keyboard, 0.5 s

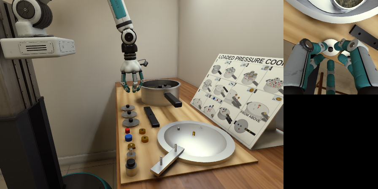R -58 216 805, 1 100 0, -26 0 -96, 33, tips 0 -25 147, 24 -8 147, 15 20 146, -14 20 147, -24 -8 147. Base. Camera 328, -1 30 96, 100 4 0

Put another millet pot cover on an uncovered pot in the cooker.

> a23 f31 s19 e2
